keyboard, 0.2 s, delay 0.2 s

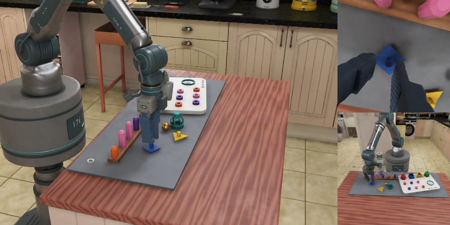R -52 612 1088, 0 100 0, 35 0 94, 26. Base. Camera 669, 0 44 90, 100 0 0

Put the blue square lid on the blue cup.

> d1 f7
